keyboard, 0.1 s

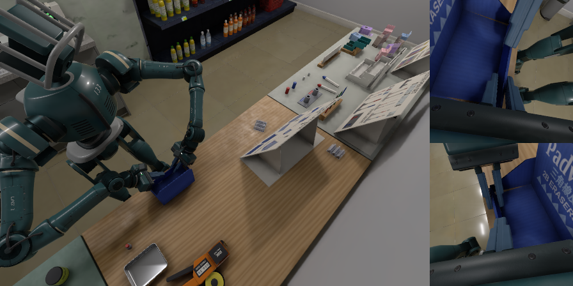R -249 814 394, 60 67 44, 59 -1 -80, 0. L -201 841 441, -53 78 -34, -66 -13 74, 14. Base. Camera 866, -1 82 57, 100 2 0

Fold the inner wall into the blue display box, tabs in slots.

R> f1 s1 z4 L> x3
